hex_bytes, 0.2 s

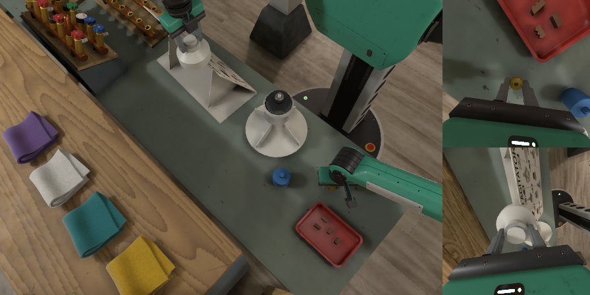R -168 713 633, 1 100 0, 78 -1 63, 51. L 245 1036 289, 1 100 0, -100 1 4, 28. Camera 1076, -10 92 39, 99 11 0

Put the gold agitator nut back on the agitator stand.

8008008008008008009FE6FB8B86648017F93F2FFE
